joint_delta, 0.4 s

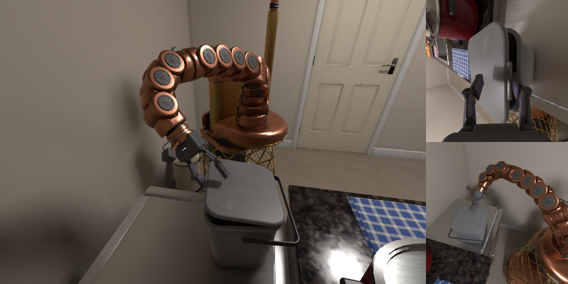R joints 36 17 23 8 15 32 -30, 460 -498 1088, 61 32 -73, -44 -63 -64, 55. Torso joints 621. Camera 821 -717 1447, -74 45 -51, 53 85 -3

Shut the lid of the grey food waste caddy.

R501511507494507503476500
